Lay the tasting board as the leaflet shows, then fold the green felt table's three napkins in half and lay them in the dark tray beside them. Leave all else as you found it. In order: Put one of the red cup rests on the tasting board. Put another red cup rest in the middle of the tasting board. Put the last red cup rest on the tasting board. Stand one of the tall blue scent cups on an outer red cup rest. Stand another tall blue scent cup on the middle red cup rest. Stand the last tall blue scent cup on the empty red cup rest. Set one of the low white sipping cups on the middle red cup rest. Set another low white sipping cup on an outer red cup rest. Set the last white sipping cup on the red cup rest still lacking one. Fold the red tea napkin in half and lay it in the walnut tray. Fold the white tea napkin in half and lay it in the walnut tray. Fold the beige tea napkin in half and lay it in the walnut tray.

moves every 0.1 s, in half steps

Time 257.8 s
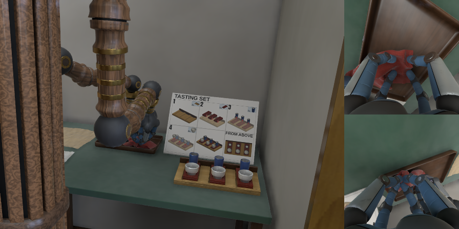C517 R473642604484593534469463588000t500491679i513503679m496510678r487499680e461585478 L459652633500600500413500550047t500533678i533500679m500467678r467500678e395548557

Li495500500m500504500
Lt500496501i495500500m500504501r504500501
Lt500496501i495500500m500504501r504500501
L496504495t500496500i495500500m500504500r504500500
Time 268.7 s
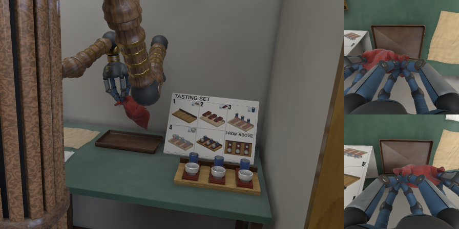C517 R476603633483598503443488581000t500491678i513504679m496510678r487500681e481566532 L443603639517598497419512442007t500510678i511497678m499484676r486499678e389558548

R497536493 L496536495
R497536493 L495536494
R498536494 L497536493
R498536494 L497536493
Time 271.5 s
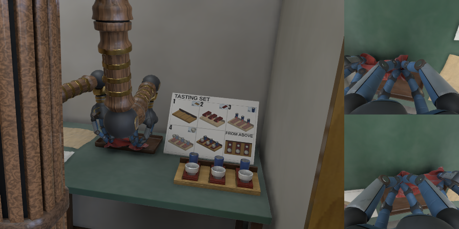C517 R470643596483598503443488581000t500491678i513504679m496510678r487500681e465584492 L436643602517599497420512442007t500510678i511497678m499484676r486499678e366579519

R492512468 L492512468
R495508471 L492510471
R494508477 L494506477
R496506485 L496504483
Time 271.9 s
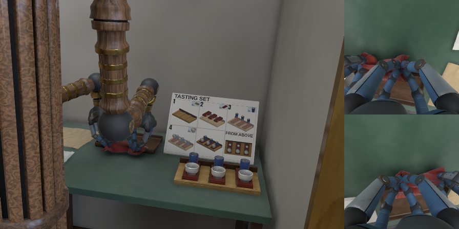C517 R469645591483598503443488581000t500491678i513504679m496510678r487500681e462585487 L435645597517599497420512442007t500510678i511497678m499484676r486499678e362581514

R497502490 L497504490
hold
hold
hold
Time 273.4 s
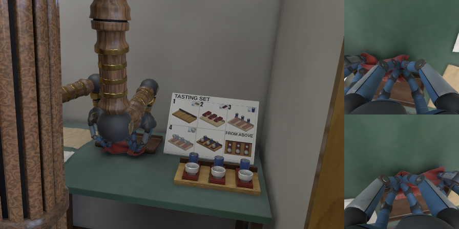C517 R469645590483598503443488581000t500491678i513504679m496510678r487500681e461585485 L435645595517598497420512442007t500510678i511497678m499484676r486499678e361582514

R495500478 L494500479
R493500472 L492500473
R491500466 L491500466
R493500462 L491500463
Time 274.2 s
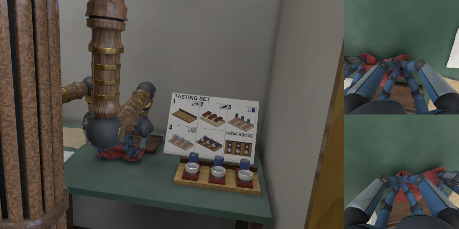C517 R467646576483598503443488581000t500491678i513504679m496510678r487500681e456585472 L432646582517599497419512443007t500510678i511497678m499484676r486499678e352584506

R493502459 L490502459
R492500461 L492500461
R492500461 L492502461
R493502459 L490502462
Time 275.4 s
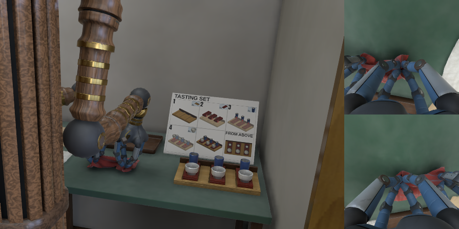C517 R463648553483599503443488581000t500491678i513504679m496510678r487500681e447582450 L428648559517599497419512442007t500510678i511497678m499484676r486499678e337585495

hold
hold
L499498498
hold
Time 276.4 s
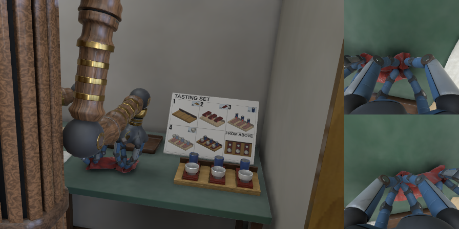C517 R463648552483599503443488582000t500491678i513504679m496510678r487500681e447582450 L428648558517599497419512442037t500528677i527500677m500471677r472500677e336585494

Lt500515502i519501503m500485504r483500503
Lt500507501i507500501m500495501r494500501
hold
Lt500499500i499500500r501500500
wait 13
L500500500
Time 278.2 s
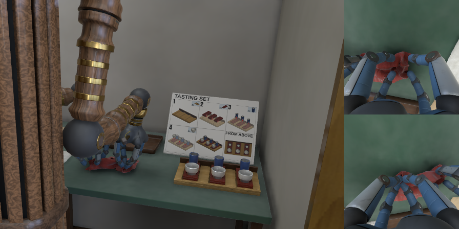C517 R463648552483599503443488582000t500491678i513504679m496510678r487500681e447582450 L428648558517599497419512442057t500538679i538500679m500462679r462500679e336585494

hold
hold
hold
L499494498501502502500
L497486500504506505500
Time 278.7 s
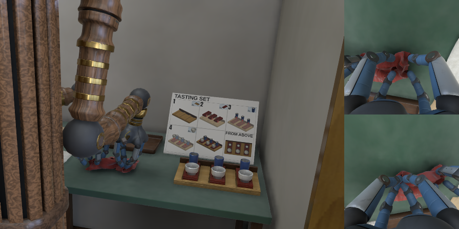C517 R463648552483599503443488582000t500491678i513504679m496510678r487500681e447582450 L428647558516599497418511443057t500538679i538500679m500462679r462500679e336585495

L497478503503510507500
L497474505503512510500
L498468507504514515500
L498464510505516516500
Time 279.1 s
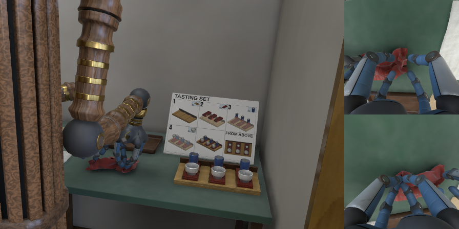C517 R463648552483599503443488582000t500491678i513504679m496510678r487500681e447582450 L427641560507600499412506452057t500538679i538500679m500462679r462500679e340585497

L500466516504518515500
L501472520504520512500
L501478520502522506500
L502484519500524503500
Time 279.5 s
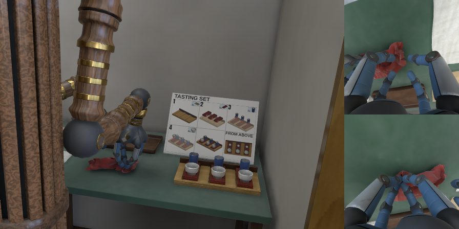C517 R463648552483599503443488582000t500491678i513504679m496510678r487500681e447582450 L427636564501600500406501467057t500538679i538500679m500462679r462500679e346585500

L503488520500524500500
L504488525500524500500
L504488527501524502500
L507486528501524502500
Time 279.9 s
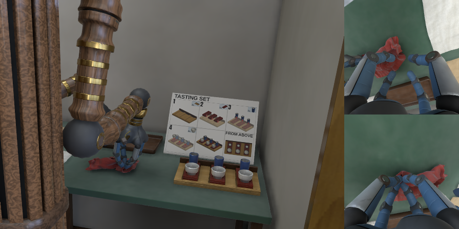C517 R463648552483599503443488582000t500491678i513504679m496510678r487500681e447582450 L429633570500600500401500485057t500538679i538500679m500462679r462500679e351584503

L504488527500524500500
L505488529502524499500
L507488528502526499500
L506488526500524500500
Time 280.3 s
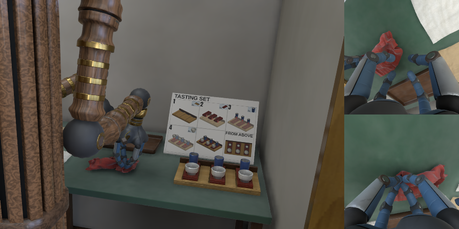C517 R463648552483599503443488582000t500491678i513504679m496510678r487500681e447582450 L430631576500600500400500504057t500538679i538500679m500462679r462500679e355584506

L504488525500520500500e526496510
L503490520501518502500
L504492512503514500500
L500494510502508499500
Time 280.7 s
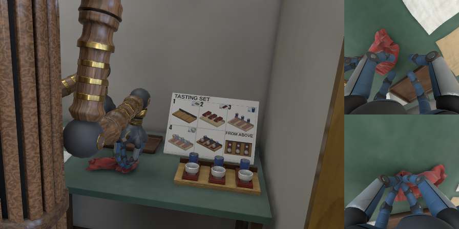C517 R463648552483598503443488582000t500491678i513504679m496510678r487500681e447582449 L431629581500600501401500516057t500538679i538500679m500462679r462500679e360583508

L498498504500504500500
hold
hold
hold
R497492503 L493498501
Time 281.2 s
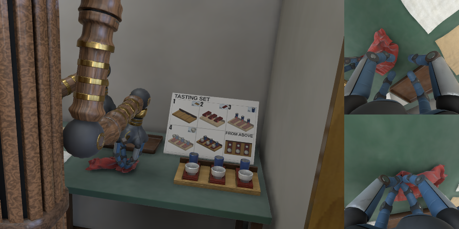C517 R463648552483598503443488582000t500491678i513504679m496510678r487500681e447582449 L431629581500600500402500517057t500538679i538500679m500462679r462500679e360583509

R495486509503500497500 L487496503
R493478516506500495500 L479496506
R491472520506502495500 L473494511
R488464527507502492500 L467494513500498500500
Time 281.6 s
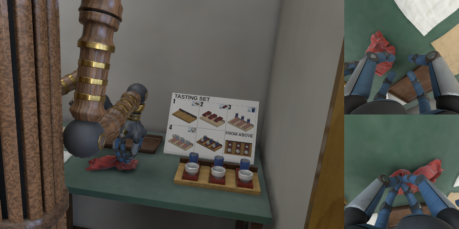C517 R462643556486599507444487582000t500491678i513504679m496510678r487500681e447582450 L427628584500600500401500517057t500538679i538500679m500462679r462500679e359583509

R487460531510500490500 L464492516500496500500
R485458532511500491500 L463492517
R485458532511502491500 L461492516500498500500
R488458533510502490500 L461494516500498500500
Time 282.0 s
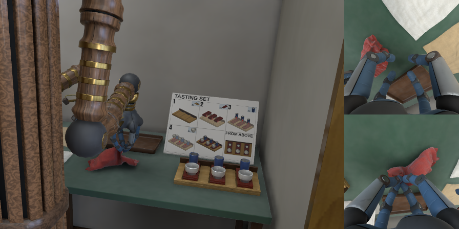C517 R459634564494599514443485581000t500491678i513504679m496510678r487500680e448583452 L418627587500600500401500515057t500538679i538500679m500462679r462500679e356583508

R488458533510500490500 L461494516500498500500
R488458533511500491500 L461494516500498500500
R488458533511500491500 L463492517500496500500
R486458534509502492500 L463492517
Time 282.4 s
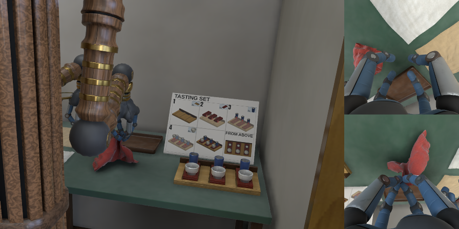C517 R457625572501598522442483580000t500491678i513503679m496510678r487500680e450584456 L411626591501600500401501513057t500538679i538500679m500462679r462500679e354584508

R488458533509502492500 L463492517501498502500
R488458533511500494500 L461494516501498502500
R486458534512500496500 L463492514500498500500
R487458531512500496500 L463492517500496500500
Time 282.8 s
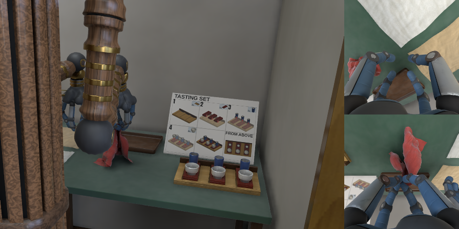C517 R454616580505596529442479579000t500491678i513503679m496510678r487500680e452585461 L402624595500600500401500511057t500538679i538500679m500462679r462500679e352584509

R487458531513500497500 L463492517
R487458531513500497500 L463492517500498500500
R487458531512500498500 L464492519500498500500
R487458531512500498500 L466492522500496497500
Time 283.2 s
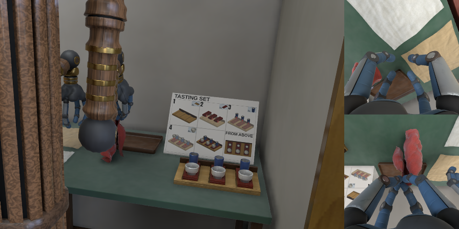C517 R451607587506593537442473577000t500491678i513503679m496510678r487500680e453585466 L394623599501600500400501510057t500538679i538500679m500462679r462500679e352584510

R488458533512500498500 L468492523499496493500
R488460533513500497500 L466494525497496490500
R487458531513500497500 L466494525498498488500
R487458531512500498500 L467492526498498488500
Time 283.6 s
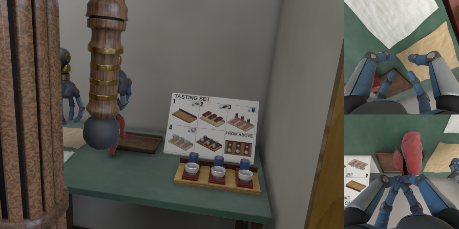C517 R449598595508589545441468574000t500491678i513503679m496510678r487500680e454585472 L387622605509600498401509507057t500538679i538500679m500462679r462500679e351583512

R487458531512500498500 L470490527498496488500
R487458531513500497500 L471492528498496488500
R487458531513500497500 L470492527498496488500
R488458530512500498500 L468492528497496490500
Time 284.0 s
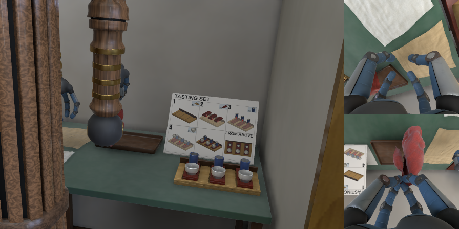C517 R446589603509585553441462571000t500491678i513503679m496510678r487500680e455585478 L381620612518598497402518504057t500538679i538500679m500462679r462500679e352583516

R488458533512500498500 L468492528497496490500
R488458533513500497500 L470492527498498488500
R488460530513500497500 L469494525498498488500
R490464526512500498500 L475492523498496488500e513492526
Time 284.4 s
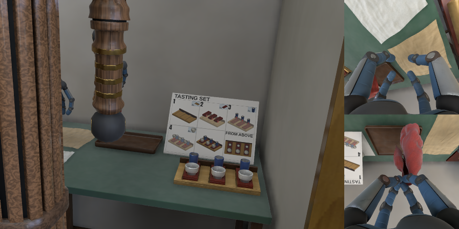C517 R443580610511580560440457568000t500491678i513503679m496510678r487500680e456585485 L375619618526596495404527502057t500538679i538500679m500462679r462500679e353581521

R490468523510498500500 L479492519498496491500
R493476516507498499500 L484496513499498496500
R496484508504500499500 L488496510500498497500
R498490504
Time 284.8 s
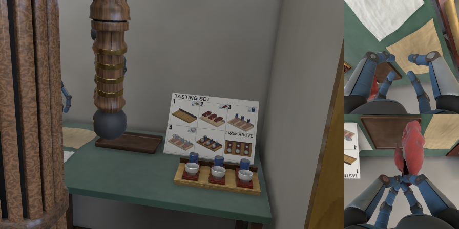C517 R442575614511577563440455566000t500491678i513503679m496510678r487500680e457584490 L372618621531595495405531499057t500538679i538500679m500462679r462500679e354580525

R500496500503500500500
hold
hold
hold
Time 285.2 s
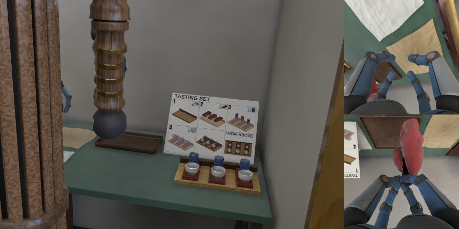C517 R442575614511576564440454565000t500491678i513503679m496510678r487500680e457584489 L372618621530595495405530499057t500538679i538500679m500462679r462500679e354580525

hold
hold
hold
hold
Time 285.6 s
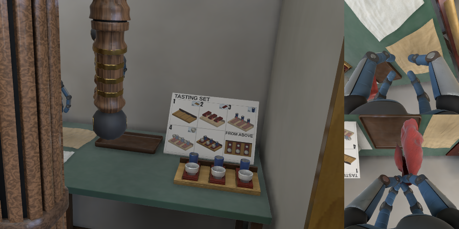C517 R442575614511576564440454565000t500491678i513503679m496510678r487500680e457584489 L372618621530595495405530499057t500538679i538500679m500462679r462500679e354580525

R502500496
hold
hold
hold
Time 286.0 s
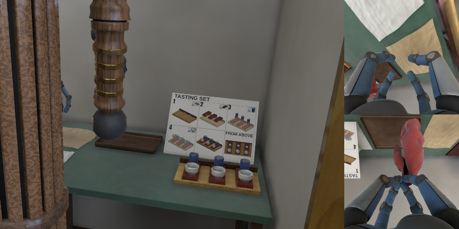C517 R442576614511576564440454565000t500491678i513503679m496510678r487500680e457584489 L372618621530595495405530499057t500538679i538500679m500462679r462500679e354580525

hold
hold
hold
hold
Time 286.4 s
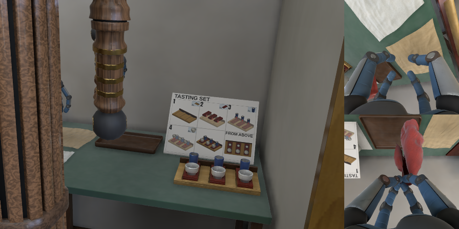C517 R442576614511576564440454565000t500491678i513503679m496510678r487500680e457584489 L372618621530595495405530499057t500538679i538500679m500462679r462500679e354580525

hold
hold
hold
hold
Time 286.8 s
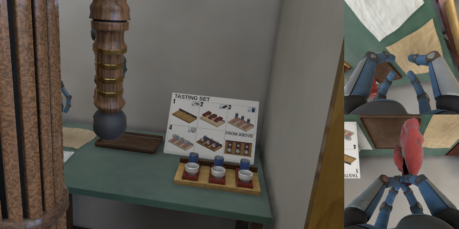C517 R442576614511576564440454565000t500491678i513503679m496510678r487500680e457584489 L372618621530595495405530499057t500538679i538500679m500462679r462500679e354580525

hold
hold
hold
hold
